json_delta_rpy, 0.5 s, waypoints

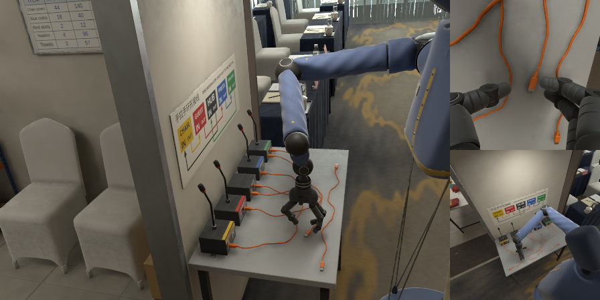R 571 125 40, 0 4 -100, -98 20 1, 51, tips 0 -34 160, 15 32 161, -15 47 178. Base. Camera 531 1491 1085, 21 -87 -45, -98 -18 -10

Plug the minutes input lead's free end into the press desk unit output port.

{"arm": {"position": {"x": -18.5, "y": 2.0, "z": 0.8}, "rotation": {"roll": 2.4, "pitch": -0.3, "yaw": -0.4}, "grip": 0.28, "thumb": {"thumb_x": 0.0, "thumb_y": 4.5, "thumb_z": -1.5}, "index": {"index_x": 0.0, "index_y": -6.8, "index_z": -0.9}, "middle": {"middle_x": 0.0, "middle_y": 0.5, "middle_z": 0.0}}}
